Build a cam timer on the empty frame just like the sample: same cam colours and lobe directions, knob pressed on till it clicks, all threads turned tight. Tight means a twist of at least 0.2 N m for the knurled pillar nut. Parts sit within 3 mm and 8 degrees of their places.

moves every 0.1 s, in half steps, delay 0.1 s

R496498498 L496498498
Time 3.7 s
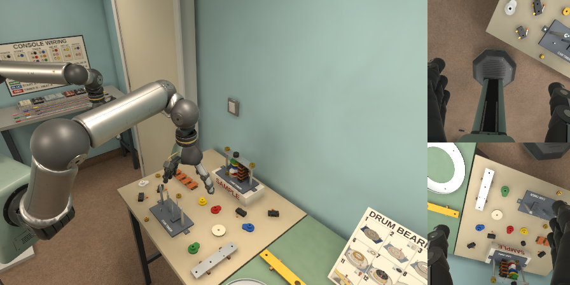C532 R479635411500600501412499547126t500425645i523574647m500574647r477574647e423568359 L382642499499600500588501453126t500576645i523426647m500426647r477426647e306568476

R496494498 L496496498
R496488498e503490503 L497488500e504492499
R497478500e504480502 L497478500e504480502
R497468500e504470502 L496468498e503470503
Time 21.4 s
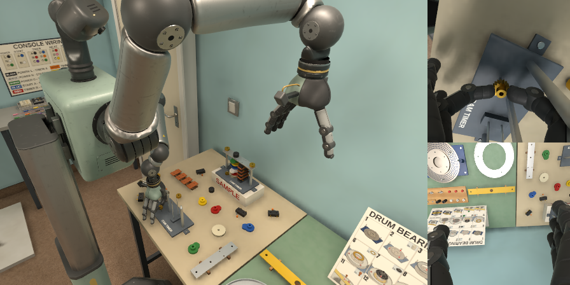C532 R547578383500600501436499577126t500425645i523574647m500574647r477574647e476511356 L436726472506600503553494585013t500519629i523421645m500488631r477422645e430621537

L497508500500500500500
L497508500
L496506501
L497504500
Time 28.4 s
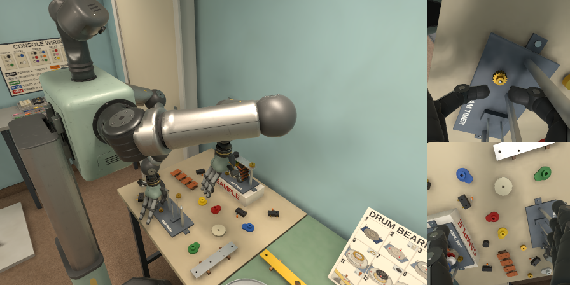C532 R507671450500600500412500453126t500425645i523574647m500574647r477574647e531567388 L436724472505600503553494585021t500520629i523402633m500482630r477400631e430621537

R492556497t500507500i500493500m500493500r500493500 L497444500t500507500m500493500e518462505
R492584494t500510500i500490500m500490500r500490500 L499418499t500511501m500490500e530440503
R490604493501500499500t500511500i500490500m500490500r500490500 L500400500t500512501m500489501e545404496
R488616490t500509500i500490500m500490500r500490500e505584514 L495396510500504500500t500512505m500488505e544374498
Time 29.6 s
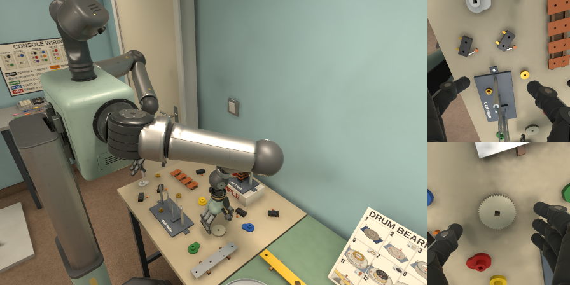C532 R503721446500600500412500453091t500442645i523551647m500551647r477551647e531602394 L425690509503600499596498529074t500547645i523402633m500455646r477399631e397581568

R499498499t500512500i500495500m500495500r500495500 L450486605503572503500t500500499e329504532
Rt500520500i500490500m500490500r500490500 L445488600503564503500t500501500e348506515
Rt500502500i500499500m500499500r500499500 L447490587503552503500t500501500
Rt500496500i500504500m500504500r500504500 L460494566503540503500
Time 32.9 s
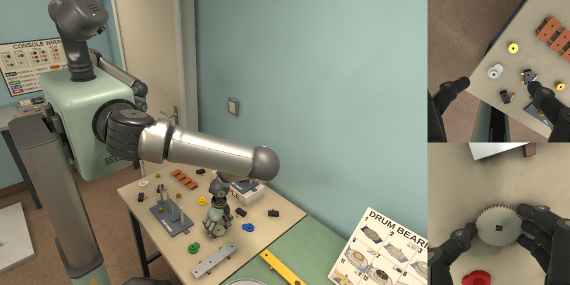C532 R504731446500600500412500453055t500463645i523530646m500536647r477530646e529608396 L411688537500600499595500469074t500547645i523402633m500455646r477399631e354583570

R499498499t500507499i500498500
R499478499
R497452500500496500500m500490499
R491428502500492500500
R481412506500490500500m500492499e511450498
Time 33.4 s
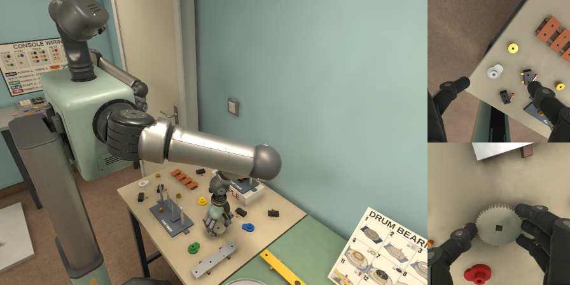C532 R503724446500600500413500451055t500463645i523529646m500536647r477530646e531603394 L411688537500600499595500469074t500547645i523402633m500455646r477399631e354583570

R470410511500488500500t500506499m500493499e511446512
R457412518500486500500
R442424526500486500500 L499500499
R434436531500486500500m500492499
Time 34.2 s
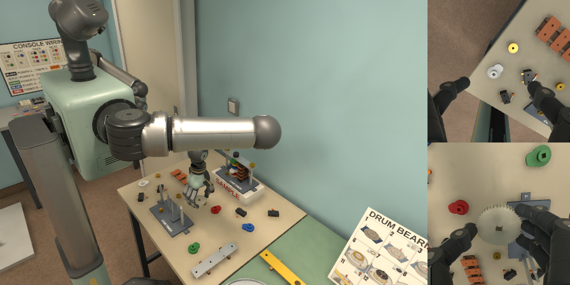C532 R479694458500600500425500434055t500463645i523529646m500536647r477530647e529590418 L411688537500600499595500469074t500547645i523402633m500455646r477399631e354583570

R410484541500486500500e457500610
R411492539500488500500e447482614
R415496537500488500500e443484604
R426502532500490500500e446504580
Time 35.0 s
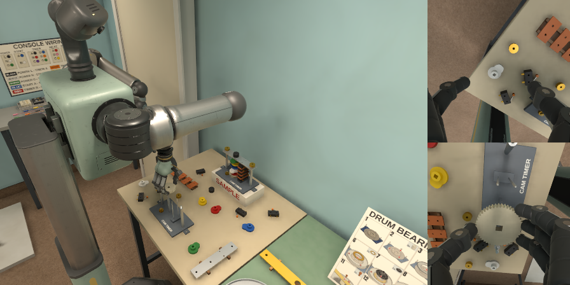C532 R448693472500600500436500423055t500463645i523529646m500536647r477530647e511590451 L411688537500600499595500469074t500547645i523402633m500455646r477399631e355583571

hold
hold
R494500497500498500500
R493504495
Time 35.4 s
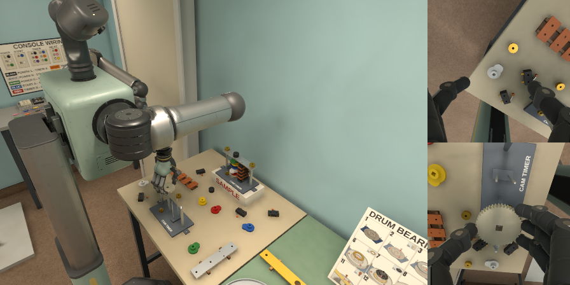C532 R448693473500600501436500423055t500463645i523529646m500536647r477530647e511591451 L411688537500600499595500469074t500547645i523402633m500455646r477399631e354583570

R496508496500498500500
R499508496
R500504497
hold
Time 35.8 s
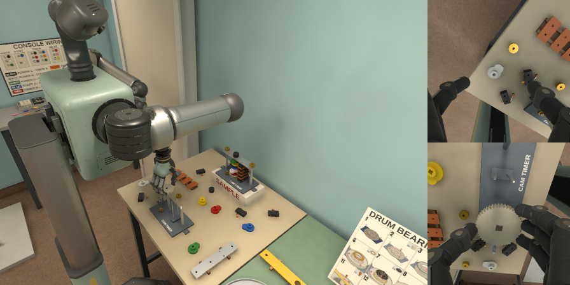C532 R447694472500600500437500423055t500463645i523529646m500536647r477530647e510592452 L411688537500600499595500469074t500547645i523402633m500455646r477399631e354583570

hold
hold
R499500496
R499502496499500499500
R500506497
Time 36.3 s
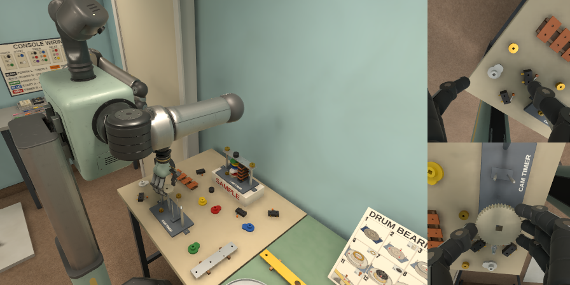C532 R447695472500600500437500423055t500463645i523529646m500536647r477530647e510592452 L411688537500600499595500469074t500547645i523402633m500455646r477399631e354583570

R500508497 L500498497
R500508497
R500508497
R499510499
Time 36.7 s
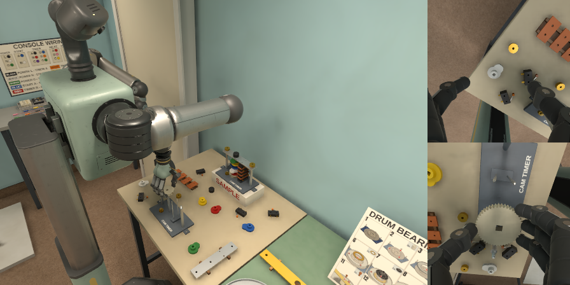C532 R447697472501600499437500423055t500463645i523529646m500536647r477530647e510594452 L411688537500600499595500469074t500547645i523402633m500455646r477399631e354583571

R499510499
R500510497
R499508496t500505499i500501500r500498499
R499508496
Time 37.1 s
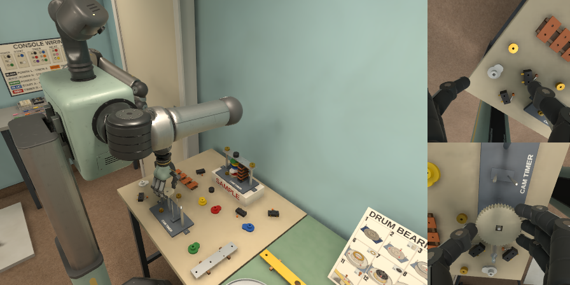C532 R447699472501600500437500423055t500463645i523529646m500536647r477530646e509595452 L411688537500600499595500469074t500547645i523402633m500455646r477399631e354583571

R500510497
R500510497t500507499i500499500m500491499
R500510497t500508499
R500506497i500498500
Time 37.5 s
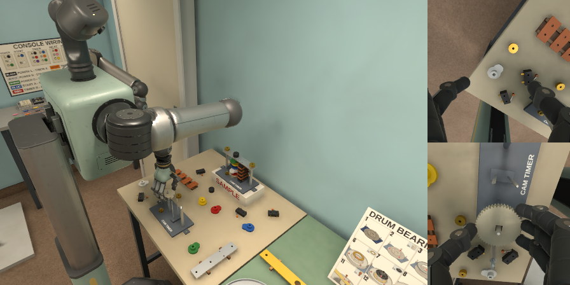C532 R447702472501600500437500423055t500463645i523529646m500536647r477529646e509597452 L411688537500600499595500469074t500547645i523402633m500455646r477399631e354583571

hold
Ri500499500
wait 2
R500516497501502501500t500506500
R499536499
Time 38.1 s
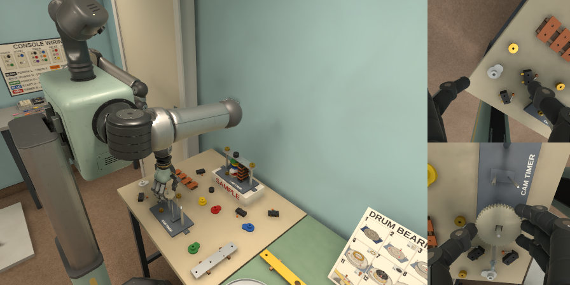C532 R447704473500600500436500423055t500463645i523529646m500536647r477529646e509598452 L411688537500600499595500469074t500547645i523402633m500455646r477399631e354583571

R500548497
R500552497m500492499
R500554497
R499548499t500506499i500501500r500499500
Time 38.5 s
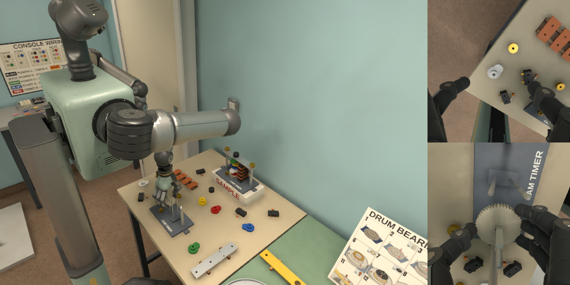C532 R447715473500600500436500423055t500463645i523529646m500536647r477529646e508607450 L411688537500600499595500469074t500547645i523402633m500455646r477399631e354583571

R499536496m500493499
R500522497
R500512497
Rm500492499
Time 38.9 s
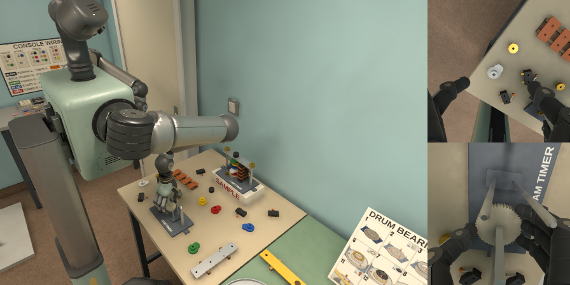C532 R447721473500600500436500423055t500463645i523529646m500536647r477529646e507611450 L411688537500600499595500469074t500547645i523402633m500455646r477399631e354583570

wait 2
R500496497t500503500m500496500r500499500
Rt500501500m500500501r500500501
R500494497t500499500i500501500m500501500r500501500
Rt500499500
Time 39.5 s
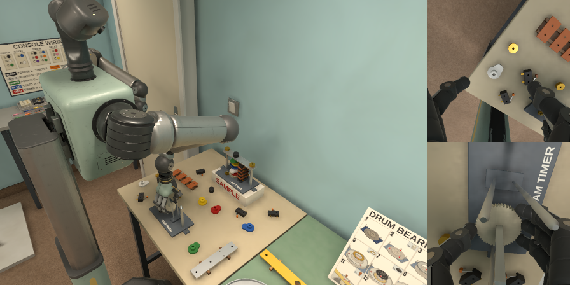C532 R447721472500600500436500423057t500463645i523529646m500537647r477530647e507610450 L411688537500600499595500469074t500547645i523402633m500455646r477399631e354583571

R499490499t500498500i500502500m500500499r500501499
R497486497i500502500m500501500r500502500
R499482496t500495500i500506500m500505500r500506500
R500482497t500493500i500511501m500507500r500511501e503482506
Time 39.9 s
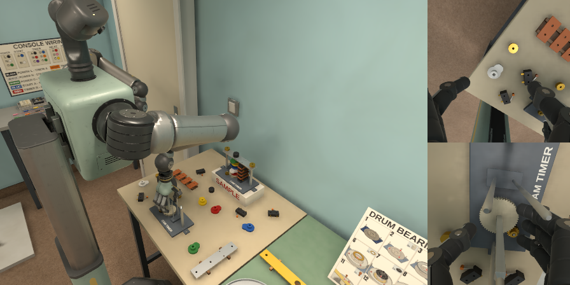C532 R447719473500600500436500423058t500461645i523531646m500537647r477531646e507609450 L411688537500600499595500469074t500547645i523402633m500455646r477399631e354583571

R500488497t500495500m500505500
Ri500507500m500502499r500507500
hold
hold
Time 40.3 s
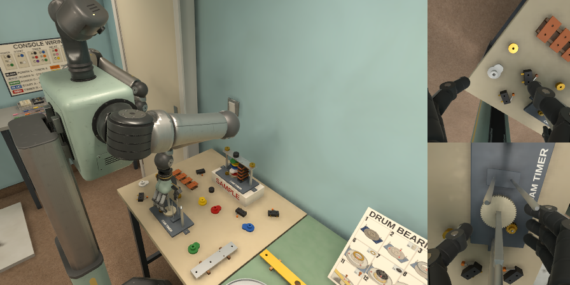C532 R447717472500600500436500423069t500456645i523541647m500543647r477542647e508607451 L411688537500600499595500469074t500547645i523402633m500455646r477399631e354583570

R500472497t500501499i500498500m500498500r500498500
R500440497t500505499i500495500m500495500r500494500
R501412499t500508499m500491500r500495500
R509400498500506500500t500505500i500495500m500495500r500495500
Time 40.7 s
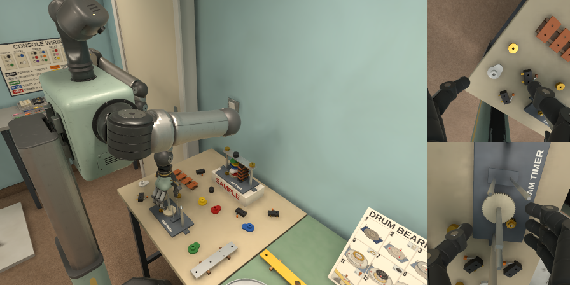C532 R447708472500600500436500423064t500458645i523539647m500540646r477539647e510600451 L411688537500600499595500469074t500547645i523402633m500455646r477399631e354583570

R547410501499526501500t500505500i500495500m500495500r500495500
R590434504499546501500t500505500i500495500m500496500r500495500
R619464505499562501500t500502500i500499500m500499500r500499500
R627490505497570503500t500505500i500498500m500497500r500498500e556480405
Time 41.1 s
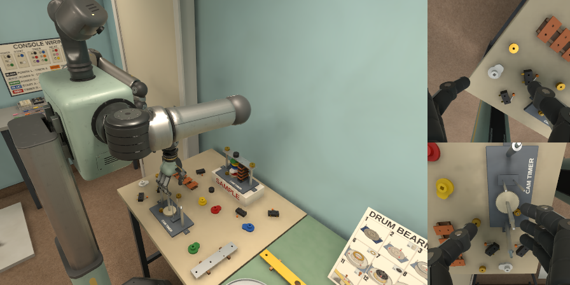C532 R461691474499600500419500441052t500464645i523534647m500534646r477534647e521588437 L411688538500600499595500469074t500547645i523402633m500455646r477399631e355583571

R623514507498572504500t500502500i500498500r500498500e540496417
R619532508500576503500t500503500m500499500
R603556506500572503500t500500501m500499500r500499500
R592576502500570503500t500500501
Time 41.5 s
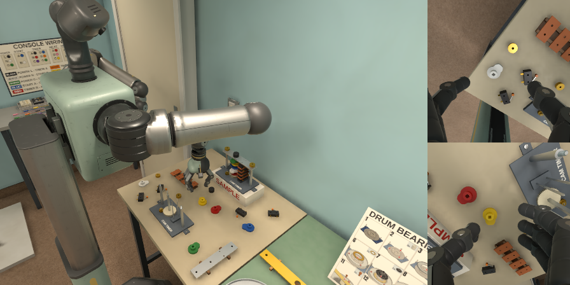C532 R488696476496600500400496494048t500467645i523533647m500532646r477532647e528591420 L411688537500600499595500469074t500547645i523402633m500455646r477399631e354583570

R564586501500558500500t500499500
R538588500501544499500
R516572499501526499500
R503554497501514499500
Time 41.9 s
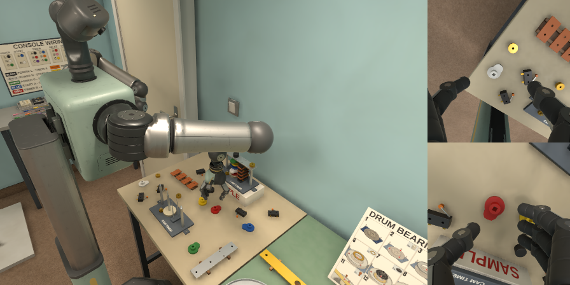C532 R500715476495600501406495533048t500466645i523532647m500532646r477532647e527604417 L411688537500600499595500469074t500547645i523402633m500455646r477399631e354583570

R499530499501506499500
hold
hold
hold
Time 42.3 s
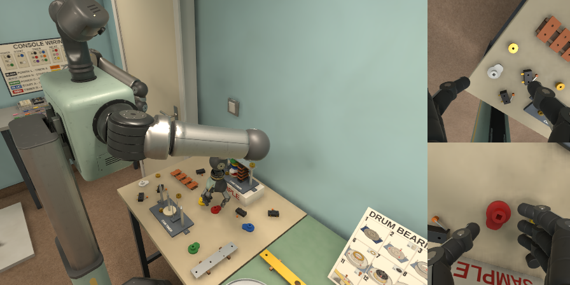C532 R500720476496600502407495537049t500466645i523532647m500532646r477532647e527606417 L411688537500600499595500469074t500547645i523402633m500455646r477399631e354583570

R496522498501500501500t500502500i500498500m500499500r500498500e494508508
R494542500t500505500i500495500m500495500r500495500
R497540500t500509500i500491500m500492500r500491500
R500526497t500511500i500489500m500489500r500489500
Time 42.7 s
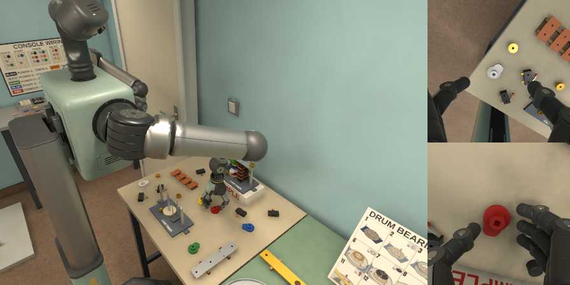C532 R500727477495600502407495537041t500470645i523528647m500528646r477528647e525610419 L411688537500600499595500469074t500547645i523402633m500455646r477399631e354583570

R500512497t500512500i500488500m500489500r500488500
Rt500512500i500489500m500489500r500489500
Rt500504499i500498499m500499500r500498499
Rt500506498i500497499m500497499r500498499
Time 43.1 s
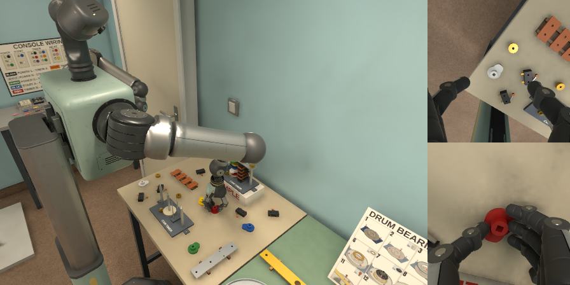C532 R500728477495600502407495537021t500481645i523517646m500519647r477517646e525611419 L411688537500600499595500469074t500547645i523402633m500455646r477399631e354583570

Rt500507497i500498499m500496499r500498499
hold
Ri500497499m500494498r500497499
Rt500506498
Rm500493498
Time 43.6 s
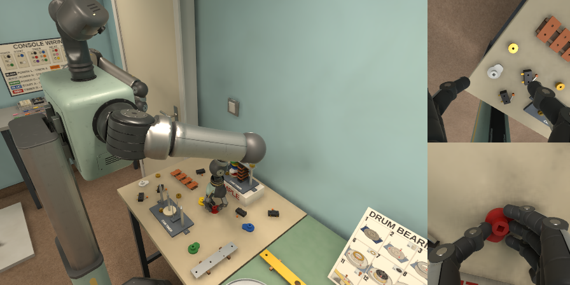C532 R500729477495600502407495537019t500482644i523514645m500519647r477514645e525611419 L411688537500600499595500469074t500547645i523402633m500455646r477399631e354583570

Rr500499500
Ri500499500
hold
Li500496496
Lt500504502i500499500m500496502r500501501
Lt500514503i500508506m500489502r500508506
Lt500522502i500518511m500477501r500518512
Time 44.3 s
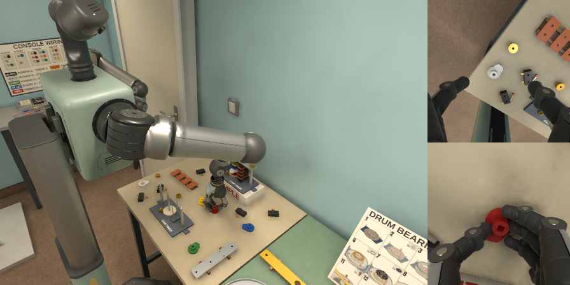C532 R500729477495600502407495537019t500483644i523512645m500519647r477513645e525611419 L411688537500600499595500469083t500551646i523404635m500450648r477402633e354583570

Lt500524499i500518511m500477499r500524513
Lt500518497i500516508
Lt500509498i500510504m500492498r500511505
Lt500504499
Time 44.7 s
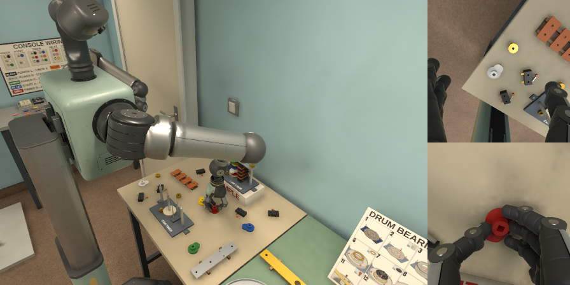C532 R500729477495600502407495537019t500483644i523512645m500519647r477513645e525611419 L411688537500600499595500469126t500574646i523424646m500428647r477424646e354583570

hold
R497496497500498500500 L500500494500502500500t500499499i500502500m500502500r500503500
R486478497500492500500 L508514485500514500500t500495500i500505500m500505500r500506500
R475460496501484501500 L517528474503526500500t500492500i500508500m500509500r500508500
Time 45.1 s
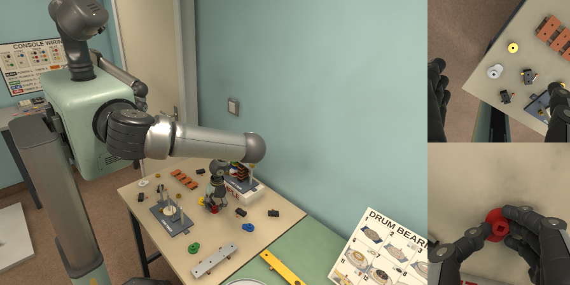C532 R499727476495600502406495534018t500483644i523512645m500519647r477513645e525610419 L412689536500600499594499465126t500573645i523428647m500429647r477429647e356584571

R463456496501476501500 L518532470503534500500t500490500i500510500m500510500r500509500
R456458494500468500500t500505499m500492498r500499500 L518528470500536500500t500490500i500510500m500510500r500510500
R455460495500464500500 L517526471500538500500t500492500i500510500m500510500r500511500
R455464495499464499500 L514526474500538500500t500493500i500511500m500511500r500511500
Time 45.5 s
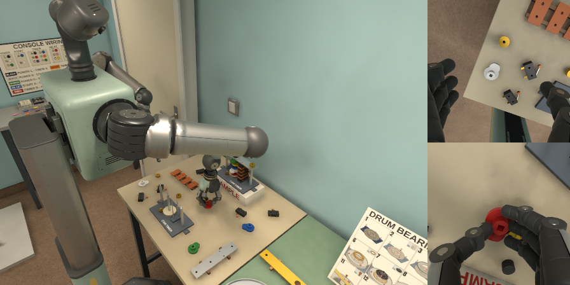C532 R490718476494600501401494512018t500484644i523512645m500519647r477513645e526604421 L416696530500600500581500441102t500562646i523441647m500442647r477441647e367588572

R458468495497466500500i500499500r500499500e496476528 L514526477500536500500t500494500i500511500m500511500r500511500
R461468495499466501500e496476525 L514524477500536500500t500494499i500511500m500510500r500510500
R461470495500466500500e496480522 L514524477500536500500t500493499i500504500m500504500r500504500
R463470496500466500500e493482525 L514522477501536499500t500492499i500504500m500503500r500504500
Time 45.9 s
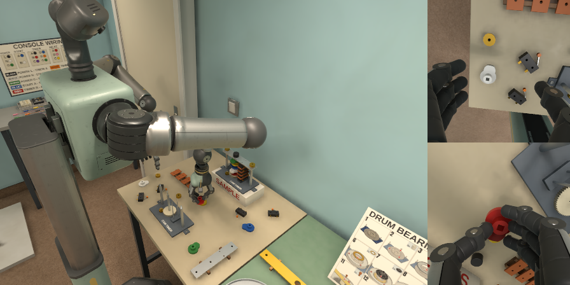C532 R482712475494600499401494489018t500484644i523512645m500519647r477512645e525601425 L419701526500600500564500423086t500556646i523452647m500453647r477452647e374590572

R463470496500464500500e492480527 L512522475501536499500i500500499m500500499r500500499
R463470496500464500500e492478527 L514524477500538500500t500499500i500503500m500503500r500503500
R462472494499464501500 L514524477500538500500i500501500m500501500r500501500
R463472496499466501500 L514524477500536500500t500498500i500501500
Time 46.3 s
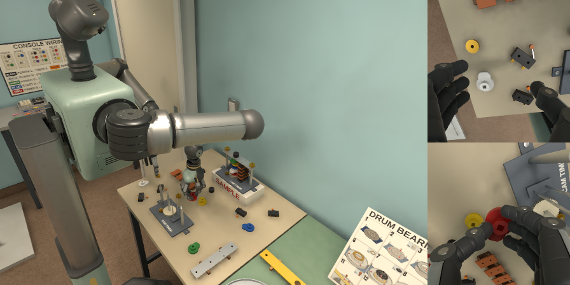C532 R473705475495600497409494460018t500484644i523512645m500519647r477512645e523595432 L422708521500600500537500407079t500552645i523455647m500455646r477455647e384595570

R462470497500466500500t500505498i500499500m500491497 L515526475500536500500i500501500m500501500r500501500e543514490
R463470496500464500500 L515528472500536500500t500494500i500503500m500503500r500503500
R463470496500464500500 L517530471501536499500t500496500i500501500m500501500r500501500
R461470495500466500500 L515532472501536499500t500497500i500501500m500501500r500501500
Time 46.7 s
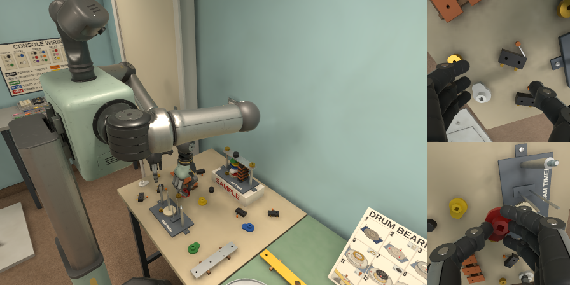C532 R465698474496600496423494437018t500484644i523511645m500519647r477512645e520591439 L426714516500600500510500400073t500548645i523456647m500456647r477456647e394599568

R459470494500466500500 L514536477500528500500t500499500i500499500m500499500r500499500
R458468495500464500500 L509536483500518500500
R455466495500464500500 L505524490500510500500
R452466495500466500500e471470540 Lm500499500
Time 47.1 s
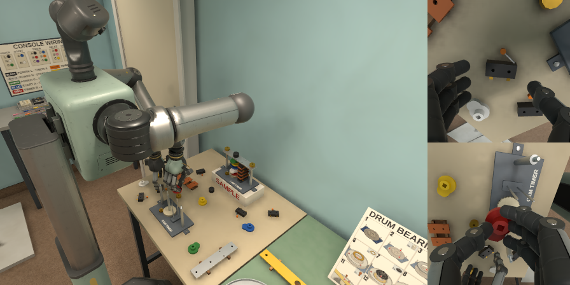C532 R456691474497600495443494418018t500484644i523511645m500519647r477512645e516587446 L428722512500600500494500400073t500547645i523456647m500456647r477456647e399604565

R452472495499470501500e472478537
R455482495500474500500
R472510496500486500500
R492534497
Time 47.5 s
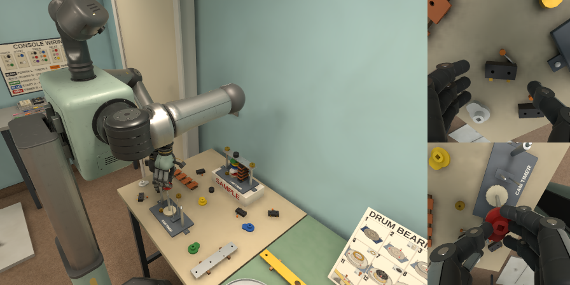C532 R447689473498600494458494409018t500484644i523511645m500519647r477512645e510585453 L428722512500600500494500400074t500547645i523456647m500455647r477456647e399604565

R502528496
hold
hold
hold
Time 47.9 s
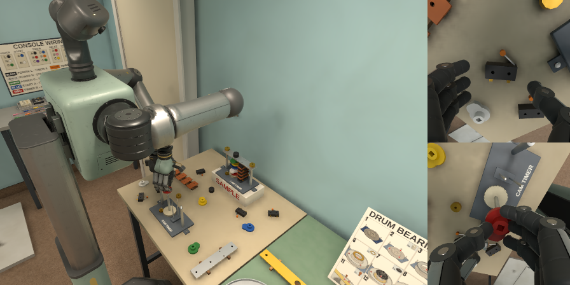C532 R447693473498600494458494409018t500484644i523511645m500519647r477512645e509588453 L428722512500600500494500400074t500547645i523456647m500455647r477456647e399604565

hold
R499500499503502500500
R500502500504504499500
R500504497501504499500
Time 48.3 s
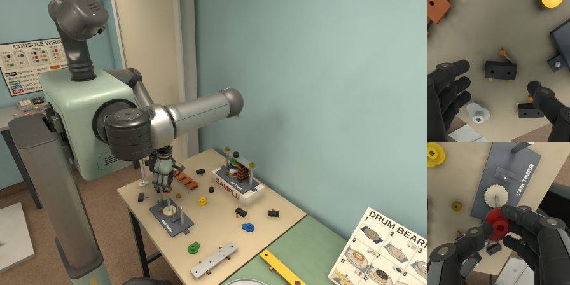C532 R447693473498600496457495410018t500484644i523511645m500519647r477512645e510588453 L428722512500600500494500400074t500547645i523456647m500455647r477456647e399604565

R499508496
R499510499
R499510499
R500510497
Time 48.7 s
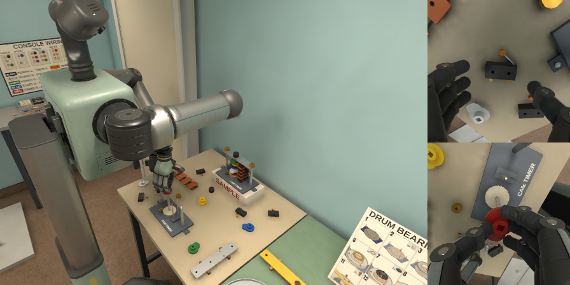C532 R447695473498600495456495410018t500484644i523511645m500519647r477512645e509590453 L428722512500600500494500400074t500547645i523456647m500455647r477456647e399604565

R499510496
R499508496
R500508497
R500510497t500504499m500490497r500499500
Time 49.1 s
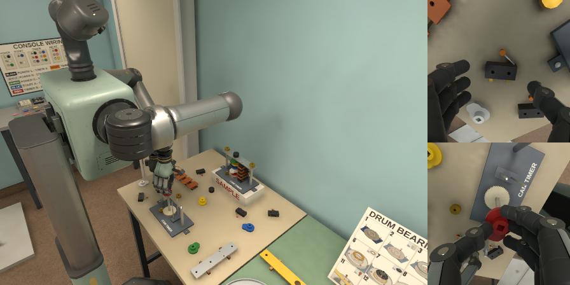C532 R447697473498600495456495410018t500484644i523511645m500519647r477512645e509591453 L428722512500600500494500400074t500547645i523456647m500455647r477456647e399604565

R500510497
R500510497
R499508499
R500498497
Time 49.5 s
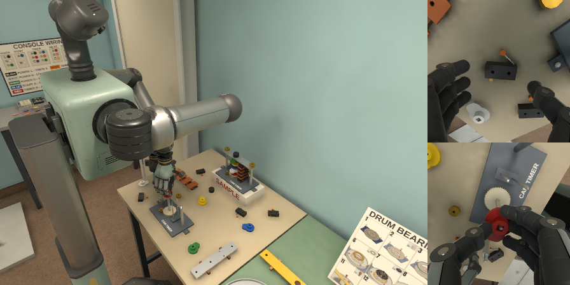C532 R447699473498600495456495410017t500483644i523511645m500518646r477511645e509593453 L428721512500600500494500400074t500547645i523456647m500455647r477456647e399604565

hold
hold
hold
hold
hold
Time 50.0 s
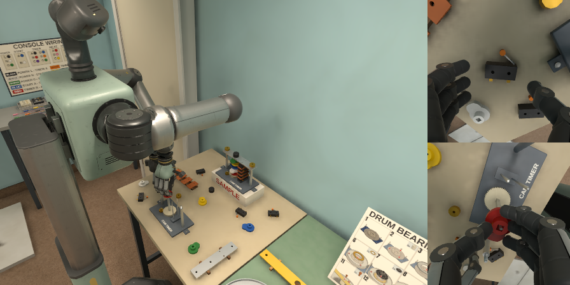C532 R447699473498600495456495410018t500483645i523511645m500518647r477511645e509593453 L428722512500600500494500400074t500547645i523456647m500455647r477456647e399604565

hold
R497498497503500500500
R497496494506502497500
R497498494506502497500
R500502497
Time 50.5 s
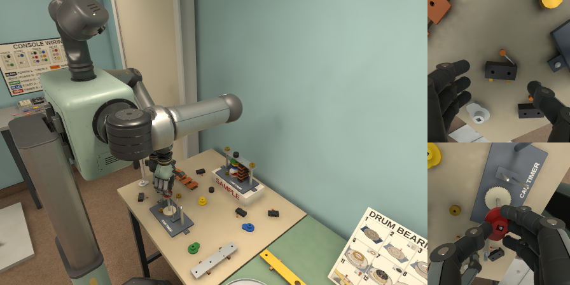C532 R447699473499600498455498411018t500483645i523511645m500518647r477511645e509593453 L428722512500600500494500400074t500547645i523456647m500455647r477456647e399604565

R500504497
R500506497
hold
hold
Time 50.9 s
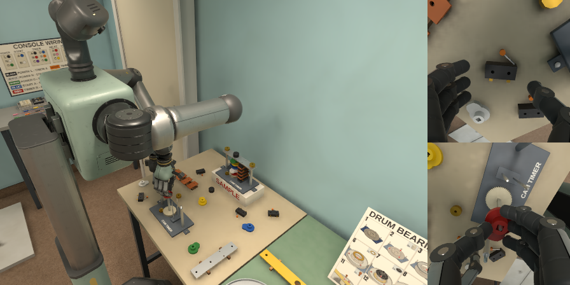C532 R447700473499600499455498411018t500483645i523511645m500518647r477511645e509594453 L428722512500600500494500400074t500547645i523456647m500455647r477456647e399604565

R500502497
R500518497
R500536497
R500550497
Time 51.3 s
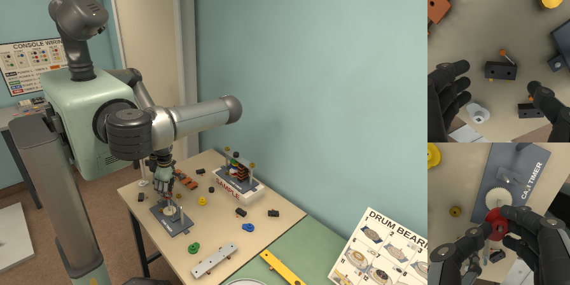C532 R447702473499600499455498411018t500483645i523511645m500518647r477511645e509595453 L428722512500600500494500400074t500547645i523456647m500455647r477456647e399604565

R500558497
R500560497
R500554497
R500542497
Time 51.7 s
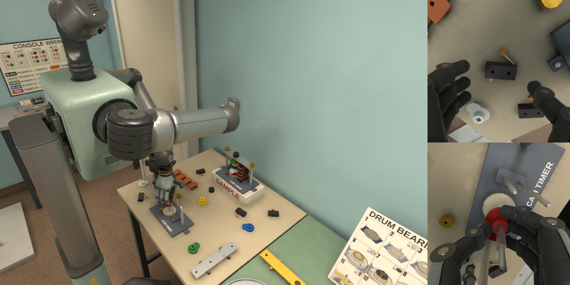C532 R447716473499600498455498411018t500483645i523511645m500518647r477511645e507606452 L428722512500600500494500400074t500547645i523456647m500455647r477456647e399604565

R500528497501500499500
hold
R500502497
hold
